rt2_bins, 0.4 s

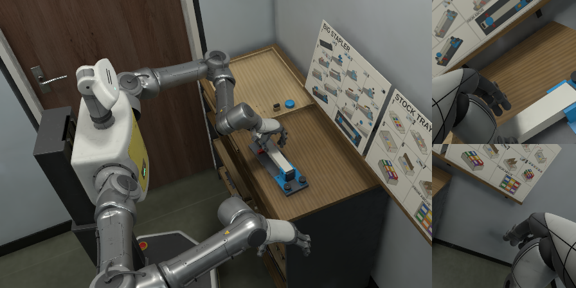R 532 -422 253, 0 0 -100, 100 -1 0, 104, tips 9 -10 133, 25 112 135, 7 113 135, -11 113 131. L 592 100 97, 0 0 -100, -93 -36 0, 42, tips 14 -22 134, 26 -80 136, 7 -80 136, -11 -43 71. Base. Camera 442 -1109 1428, -3 69 -72, 99 -9 -13

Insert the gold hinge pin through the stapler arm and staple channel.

0 128 128 128 128 128 128 0 128 128 128 128 128 128 128 128 128 128 128 128 128 128 129 128 128 128 150 128 129 129 127 127 128 128 128 128 128 128 128 128 128 128
